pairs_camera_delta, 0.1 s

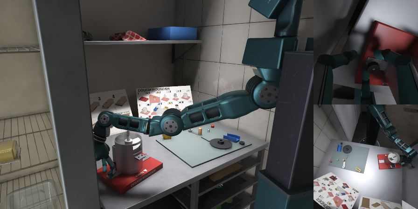R -228 296 912, 13 92 36, 81 -31 51, 45, tips 0 -28 153, 24 14 153, -31 18 154. Base. Camera 601, -1 -96 -29

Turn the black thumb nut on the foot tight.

position x=+6 y=+6 z=-21 rotation rx=+0.1 ry=-0.1 rz=+0.4 grip=-7 thumb thumb_x=+0 thumb_y=+1 thumb_z=+0 index index_x=+0 index_y=+0 index_z=+0 middle middle_x=+9 middle_y=-5 middle_z=-2 | base forward=+0 left=+0 turn_left=+0.0
